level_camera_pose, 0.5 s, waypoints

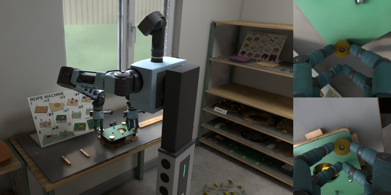R -63 743 1459, 0 100 0, 38 0 -92, 22, tips 19 -19 130, 19 19 131, -19 6 126, -19 -5 126. L -266 743 1435, 0 100 0, 15 0 -99, 21, tips 19 19 130, 19 -19 131, -19 -6 126, -19 5 126. Base. Camera 820, 1 34 94, 100 -4 0
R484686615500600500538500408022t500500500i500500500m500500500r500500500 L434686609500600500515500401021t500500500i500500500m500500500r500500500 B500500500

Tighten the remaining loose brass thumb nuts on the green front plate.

R484686616500600500504500400007t500518493i500472487m500487493r500513493 L434686610500600500481500402007t500481492i500530486m500514492r500486492
